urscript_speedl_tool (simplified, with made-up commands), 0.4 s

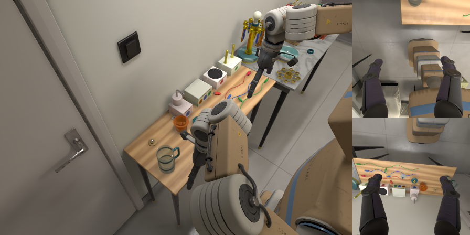R 271 606 617, 0 100 0, -63 0 -78, 126, tips 0 -74 146, 0 74 147. L 54 707 336, 0 100 0, 63 0 78, 126, tips 0 75 146, 0 -74 147. Base. Camera 985, -4 79 61, 100 5 0

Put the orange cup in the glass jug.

right: speedl(in_tool([-0.005, 0.006, 0.001, 0.01, 0.00, 0.00]), a=5)
right: rq_move(0)
right: set_thumb([0.000, 0.000, 0.000])
right: set_index([0.000, 0.000, 0.000])
left: speedl(in_tool([0.004, -0.006, 0.003, -0.01, 0.00, 0.00]), a=5)
left: rq_move(0)
left: set_thumb([0.000, 0.000, 0.000])
left: set_index([0.000, 0.000, 0.000])
set_base([0.115, 0.158, 0.065])
